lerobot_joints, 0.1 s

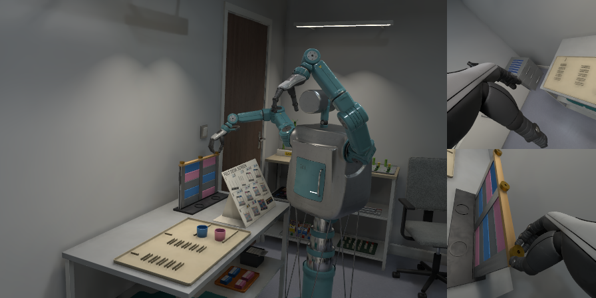R joints 64 126 -73 94 123 -46 -25, 254 -670 280, -1 1 -100, 98 -22 -1, 19, tips 15 31 124, 21 66 125, 4 64 125. L joints 131 26 -63 70 79 -115 42, 478 184 624, 0 0 -100, -100 0 0, 96, tips 15 12 123, 21 -106 124, 4 -106 125. Torso joints 349. Base. Camera 1537 1370 750, -54 -82 -18, -84 54 4
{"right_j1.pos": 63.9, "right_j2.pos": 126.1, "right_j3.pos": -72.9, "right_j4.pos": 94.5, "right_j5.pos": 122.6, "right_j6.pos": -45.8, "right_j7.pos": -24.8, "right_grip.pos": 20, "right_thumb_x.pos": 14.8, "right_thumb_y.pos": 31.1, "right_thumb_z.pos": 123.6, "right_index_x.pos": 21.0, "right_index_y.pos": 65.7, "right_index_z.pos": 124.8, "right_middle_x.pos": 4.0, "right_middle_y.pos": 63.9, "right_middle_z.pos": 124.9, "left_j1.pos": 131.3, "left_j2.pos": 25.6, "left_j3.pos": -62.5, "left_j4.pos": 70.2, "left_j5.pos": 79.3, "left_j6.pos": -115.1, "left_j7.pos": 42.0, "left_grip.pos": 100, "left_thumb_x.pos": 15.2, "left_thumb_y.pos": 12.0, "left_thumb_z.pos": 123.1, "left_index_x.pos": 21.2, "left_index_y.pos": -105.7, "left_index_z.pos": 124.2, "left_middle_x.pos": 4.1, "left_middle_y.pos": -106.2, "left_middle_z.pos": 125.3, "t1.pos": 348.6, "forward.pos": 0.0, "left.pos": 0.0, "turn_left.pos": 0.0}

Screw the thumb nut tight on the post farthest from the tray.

{"right_j1.pos": 49.6, "right_j2.pos": 131.8, "right_j3.pos": -69.5, "right_j4.pos": 103.1, "right_j5.pos": 113.1, "right_j6.pos": -32.3, "right_j7.pos": 4.4, "right_grip.pos": 4, "right_thumb_x.pos": 17.4, "right_thumb_y.pos": 49.2, "right_thumb_z.pos": 117.4, "right_index_x.pos": 20.2, "right_index_y.pos": 52.7, "right_index_z.pos": 120.8, "right_middle_x.pos": 4.4, "right_middle_y.pos": 58.0, "right_middle_z.pos": 122.7, "left_j1.pos": 131.3, "left_j2.pos": 25.6, "left_j3.pos": -62.5, "left_j4.pos": 70.3, "left_j5.pos": 79.3, "left_j6.pos": -115.1, "left_j7.pos": 42.0, "left_grip.pos": 100, "left_thumb_x.pos": 15.2, "left_thumb_y.pos": 12.0, "left_thumb_z.pos": 123.1, "left_index_x.pos": 21.2, "left_index_y.pos": -105.7, "left_index_z.pos": 124.2, "left_middle_x.pos": 4.1, "left_middle_y.pos": -106.2, "left_middle_z.pos": 125.3, "t1.pos": 348.5, "forward.pos": 0.0, "left.pos": 0.1, "turn_left.pos": 0.0}
